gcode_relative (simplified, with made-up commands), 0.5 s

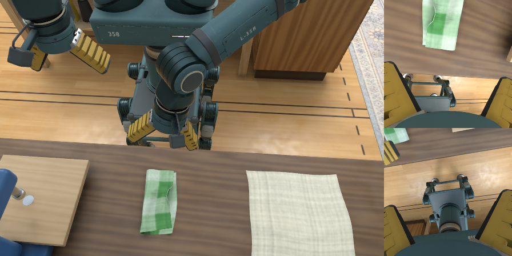R 532 -65 277, 0 0 -100, 0 -100 0, 87. L 595 99 124, 20 -25 -95, 6 -96 26, 87. Camera 909 203 671, -54 -7 -84, -8 100 -3

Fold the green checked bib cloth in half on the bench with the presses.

T1 G91 G1 X0.0 Y-0.1 Z0.0
T2 G91 G1 X-6.5 Y-3.3 Z1.4 A2.2 B0.4 C-0.3 S86.3
